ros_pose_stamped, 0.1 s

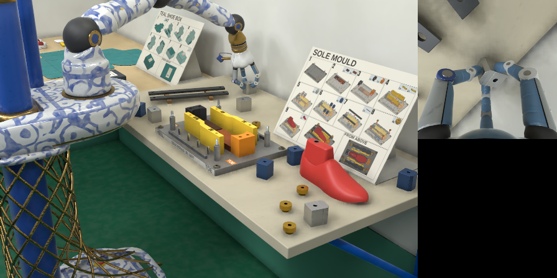R 730 105 858, 26 3 -96, 96 8 26, 30, tips 0 -19 144, 23 10 145, -23 9 145. Base. Camera -428 -1516 1487, 47 79 -40, 85 -52 -1
pose: {position: {x: 0.7296, y: 0.1054, z: 0.8578}, orientation: {x: 0.673, y: 0.728, z: 0.099, w: 0.088}}
gripper: {position: 0.0299}
thumb: {thumb_x: 0.0000, thumb_y: -0.0194, thumb_z: 0.1437}
index: {index_x: 0.0227, index_y: 0.0096, index_z: 0.1452}
middle: {middle_x: -0.0229, middle_y: 0.0094, middle_z: 0.1449}
base: {forward: 0.0000, left: 0.0000, turn_left: 0.000}

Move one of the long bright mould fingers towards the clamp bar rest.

pose: {position: {x: 0.7235, y: 0.1034, z: 0.8770}, orientation: {x: 0.676, y: 0.725, z: 0.099, w: 0.089}}
gripper: {position: 0.0150}
thumb: {thumb_x: 0.0000, thumb_y: -0.0037, thumb_z: 0.1358}
index: {index_x: -0.0077, index_y: -0.0019, index_z: 0.1272}
middle: {middle_x: 0.0075, middle_y: -0.0017, middle_z: 0.1280}
base: {forward: 0.0000, left: 0.0002, turn_left: 0.000}
